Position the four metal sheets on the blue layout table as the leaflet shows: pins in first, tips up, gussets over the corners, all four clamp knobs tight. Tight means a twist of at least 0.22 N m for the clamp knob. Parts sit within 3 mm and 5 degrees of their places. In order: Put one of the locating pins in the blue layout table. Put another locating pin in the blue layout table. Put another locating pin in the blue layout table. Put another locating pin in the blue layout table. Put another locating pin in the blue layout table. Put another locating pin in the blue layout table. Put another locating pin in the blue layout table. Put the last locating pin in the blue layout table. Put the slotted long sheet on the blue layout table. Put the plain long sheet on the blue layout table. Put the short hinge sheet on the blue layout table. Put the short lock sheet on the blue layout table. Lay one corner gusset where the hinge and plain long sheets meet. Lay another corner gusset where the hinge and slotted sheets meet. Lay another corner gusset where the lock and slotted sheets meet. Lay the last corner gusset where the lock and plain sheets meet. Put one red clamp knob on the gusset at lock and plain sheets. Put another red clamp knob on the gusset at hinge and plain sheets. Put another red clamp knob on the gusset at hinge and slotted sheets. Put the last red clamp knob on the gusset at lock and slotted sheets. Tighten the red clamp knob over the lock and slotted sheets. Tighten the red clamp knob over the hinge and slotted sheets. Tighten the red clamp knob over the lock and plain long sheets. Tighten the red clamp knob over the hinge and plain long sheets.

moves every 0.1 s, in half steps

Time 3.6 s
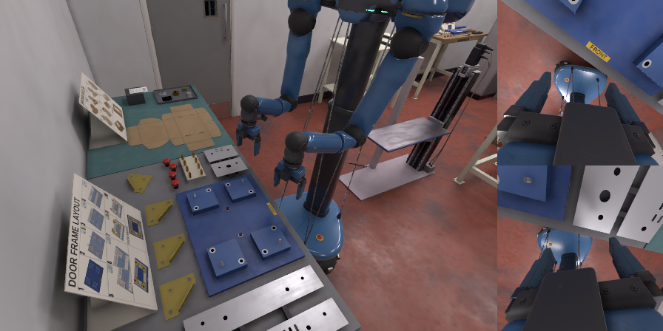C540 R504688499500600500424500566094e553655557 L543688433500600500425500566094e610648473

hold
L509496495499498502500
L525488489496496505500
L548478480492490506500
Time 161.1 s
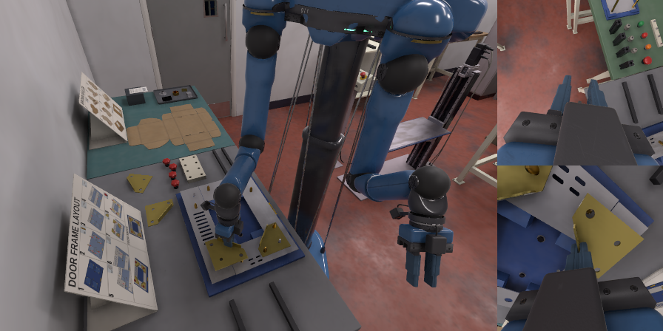C540 R489700379500600499464499407002e507651457 L603650322500581442400500501031e601655416

R500506500
R500510500
R500510500
R500508500
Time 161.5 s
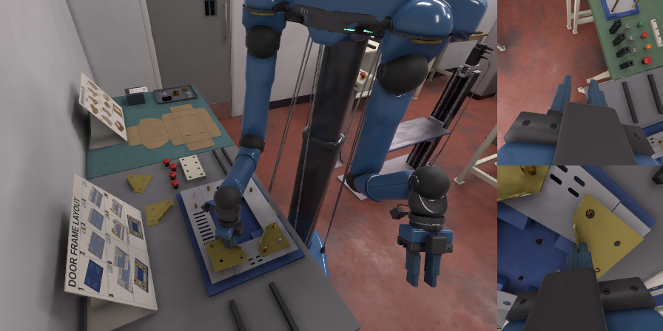C540 R489702379500600499464499407002e507651457 L603650322500581442400500501031e601655416

R500508500
R500510500
R500510500
R500510500
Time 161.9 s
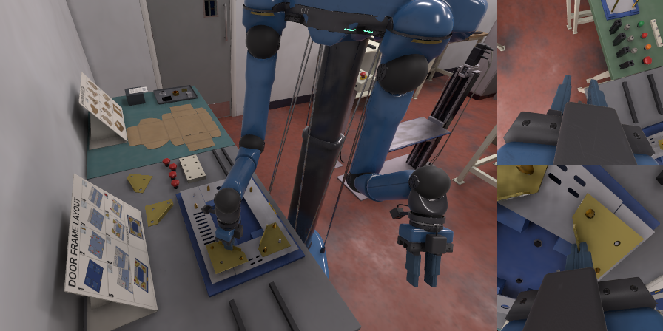C540 R489705379500600499464499407002e507651457 L603650322500581442400500501031e601655416

R500508500
R500508500
R500510500499500502500
R500510500
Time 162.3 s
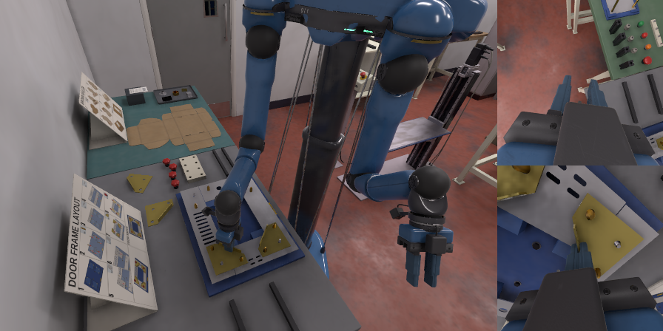C540 R489707379500600499464499407002e507651458 L603650322500581442400500501031e601655416

hold
R498502499
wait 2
R498502499500500500528
R498500499
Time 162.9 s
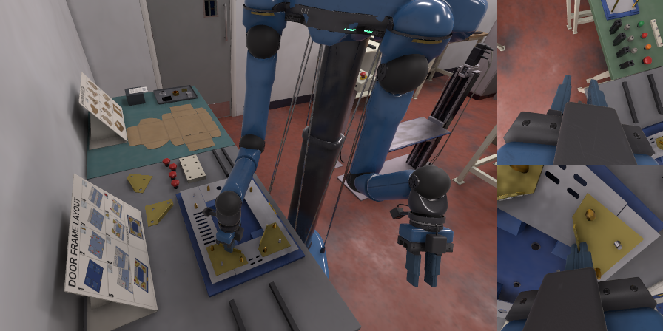C540 R489708379500600500464500407002e507651457 L603650322500581442400500501031e602655416

hold
hold
R499498502
R500494503
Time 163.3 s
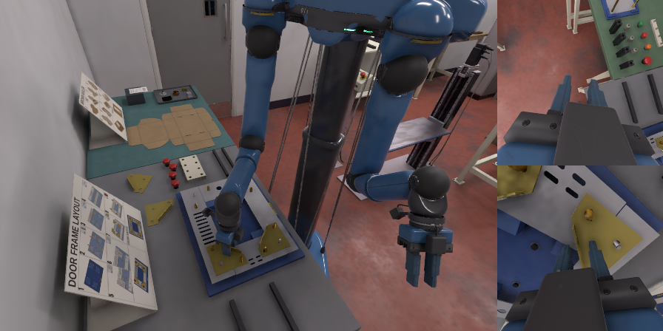C540 R489708379500600499464499407030e507651457 L603650322500581442400500501031e601655416

R500480503
R496468505500504500500
R476464516500516500500
R453466531501530498500
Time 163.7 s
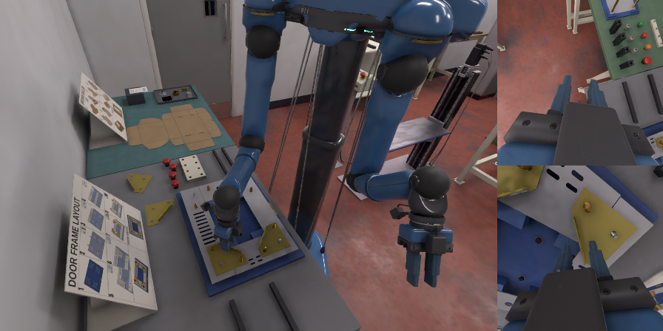C540 R486702381499600499459499409030e507651458 L603650322500581442400500501031e601655416

R427478551501548498500
R405492564500564500500
R396498569500570500500
R394500571501570498500
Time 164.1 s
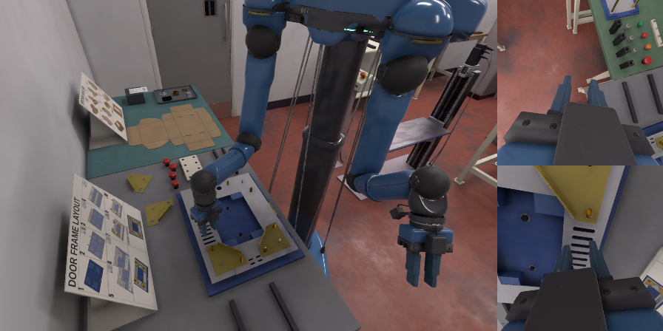C540 R467699394500600499423500436030e503652464 L603650322500581442400500501031e601655416

R394500571502570501500
R394502571502572501500
R393502572502572501500
R394500571502570501500
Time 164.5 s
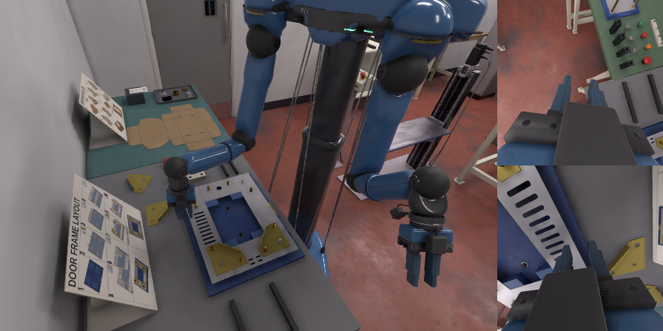C540 R443699410501600499401500485030e498652467 L603650322500581442400500501031e601655416

R397504568502568501500
R406512563500562500500
R426528548500548500500
R450540532502534501500
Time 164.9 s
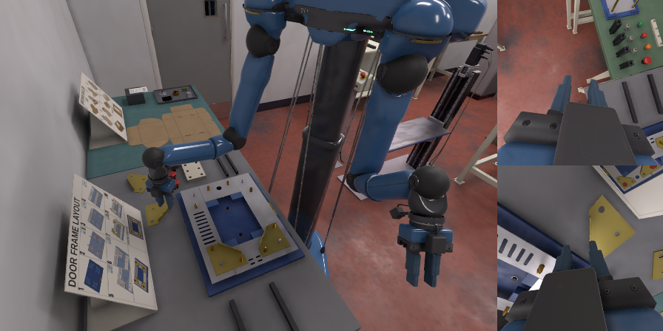C540 R424702423501600499405501530030e489650468 L603650322500581442400500501031e601655416

R475544518502518501500
R491540505
R498524499
hold
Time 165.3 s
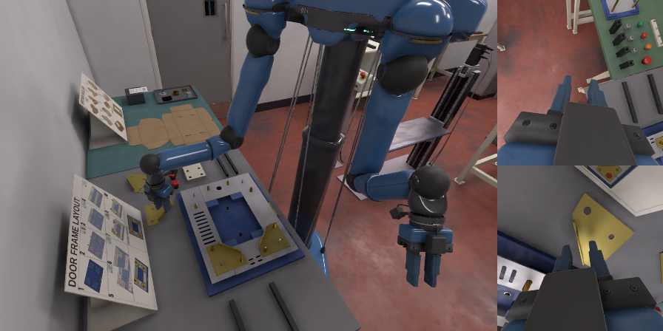C540 R420711425501600500407501538030e487650468 L603650322500581442400500501031e601655416

hold
hold
R502512501
R502526501502500501500
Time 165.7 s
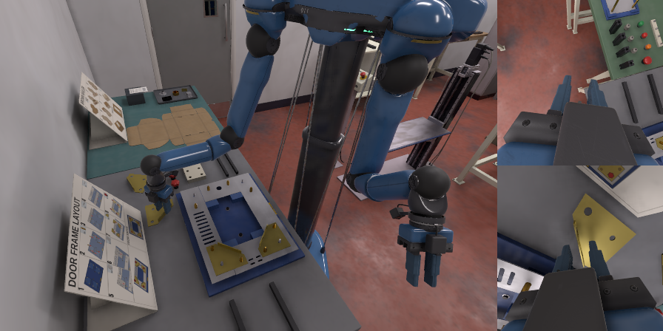C540 R420713425501600500407501538030e488650468 L603650322500581442400500501031e601655416

R502530501
R503526500
R503516500
hold
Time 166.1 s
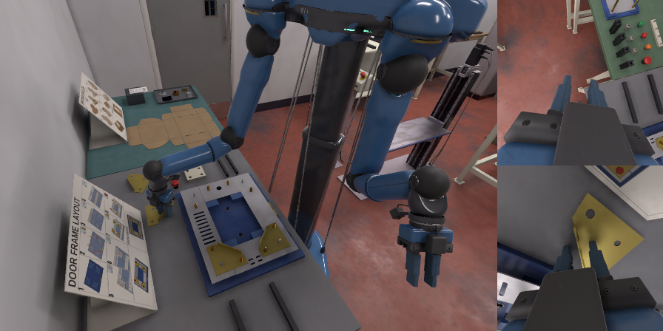C540 R421717425500600500407500538030e488650467 L603650322500581442400500501031e601655416

hold
R500498500499500502470
hold
R499500502500500500500
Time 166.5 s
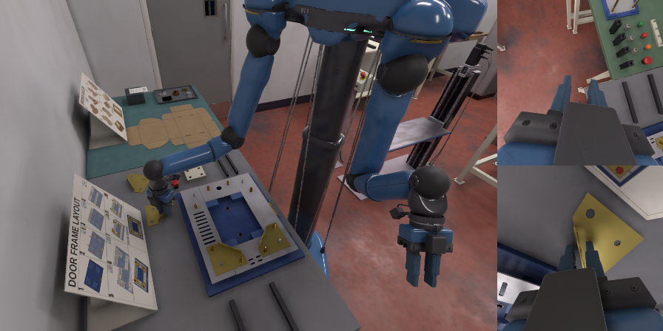C540 R421717425500600500407500538013e488650468 L603650322500581442400500501031e601655416

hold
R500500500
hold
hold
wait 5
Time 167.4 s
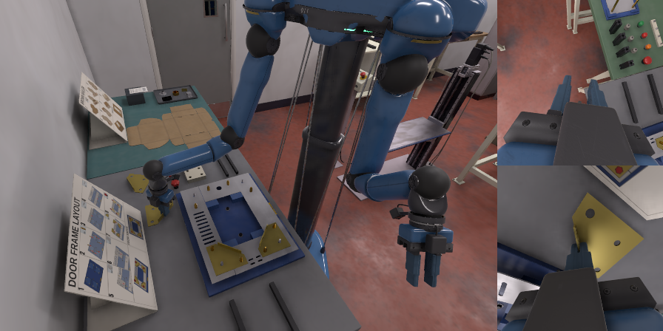C540 R421717425500600500407500538002e488650468 L603650322500581442400500501031e601655416

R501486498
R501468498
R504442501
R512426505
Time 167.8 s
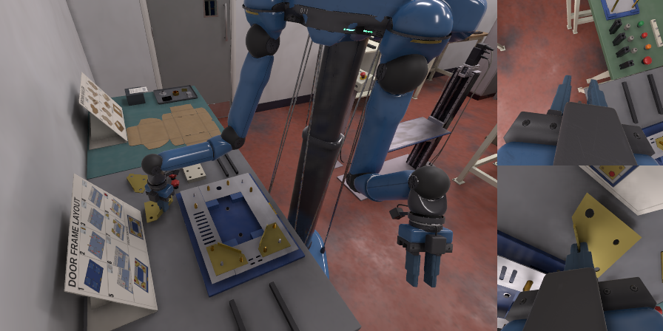C540 R421708425500600500407500538006e489650468 L603650322500581442400500501031e601655416

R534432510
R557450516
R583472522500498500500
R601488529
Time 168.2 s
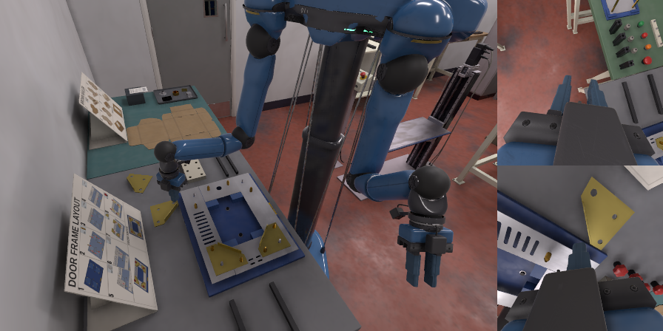C540 R436699429499600500407499537000e498653473 L603650322500581442400500501031e602655416

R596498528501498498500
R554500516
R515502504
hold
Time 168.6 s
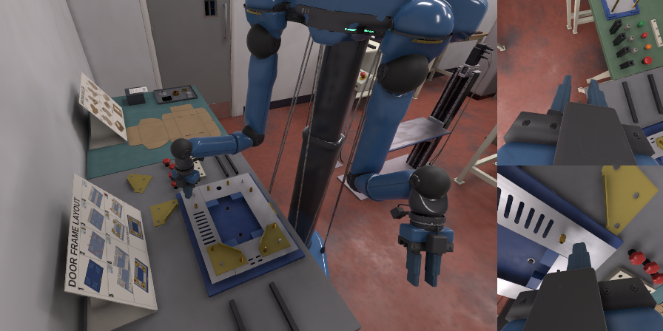C540 R446698432499600500407499536000e508655480 L603650322500581442400500501031e602655416

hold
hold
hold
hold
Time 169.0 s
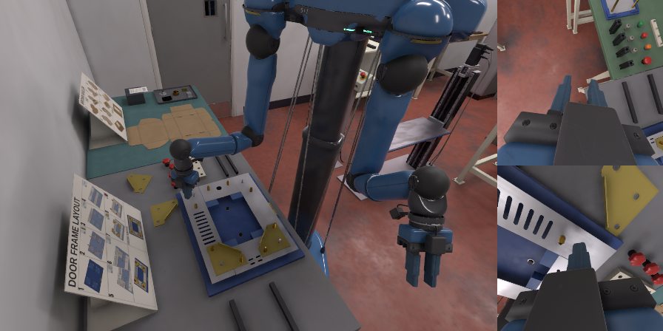C540 R445699432500600500407500536000e508655480 L603650322500581442400500501031e601655416

R487498497500500500530
R468498489
R441500480500498500500
R422506474500496500500
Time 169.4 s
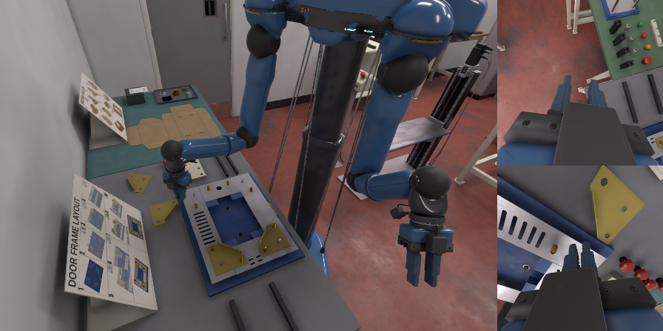C540 R436699429500600500407500535016e502654476 L603650322500581442400500501031e602655416

R428524477
R449542483500498500500
R474546491
R493540496
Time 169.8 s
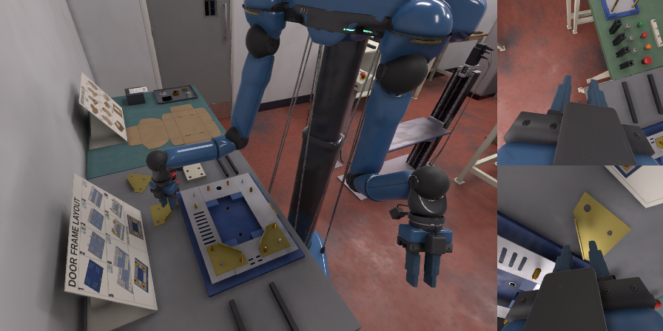C540 R426708426501600500406501534030e492652470 L603650322500581442400500501031e601655416

R500524500
R502508501
hold
hold
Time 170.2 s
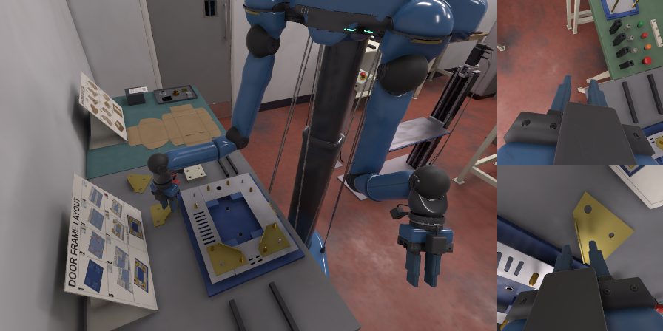C540 R426710426500600500406500534030e493652470 L603650322500581442400500501031e601655416

hold
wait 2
R500498503
hold
hold
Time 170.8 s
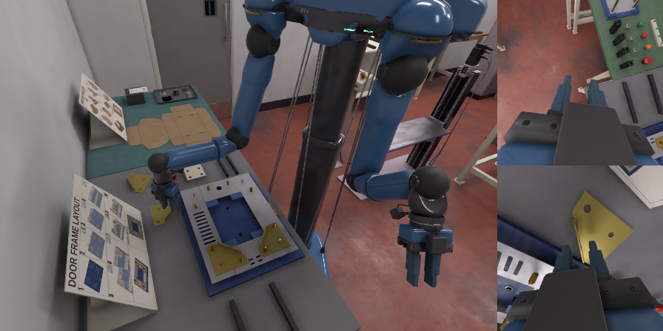C540 R426709426500600500406500534030e493652470 L603650322500581442400500501031e601655416

hold
R500514497
R500530497
R501534498
